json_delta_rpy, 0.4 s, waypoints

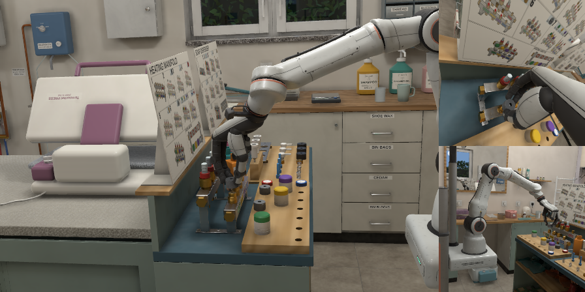R 661 38 1005, 0 1 -100, 73 -68 0, 25, tips 22 43 176, 34 89 178, 8 90 178, -14 60 80, -31 59 72. Base. Camera 450 1349 1435, 17 -95 -25, -98 -17 -5

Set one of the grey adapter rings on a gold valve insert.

{"arm": {"position": {"x": 0.6, "y": 0.2, "z": -2.8}, "rotation": {"roll": 0.0, "pitch": -0.8, "yaw": 0.1}, "grip": 0.08, "thumb": {"thumb_x": 0.0, "thumb_y": 10.0, "thumb_z": -2.0}, "index": {"index_x": -0.2, "index_y": -4.0, "index_z": -1.8}, "middle": {"middle_x": 0.0, "middle_y": -6.0, "middle_z": -2.0}, "ring": {"ring_x": -1.0, "ring_y": 1.8, "ring_z": -1.0}, "little": {"little_x": 0.7, "little_y": -0.2, "little_z": 0.3}}}
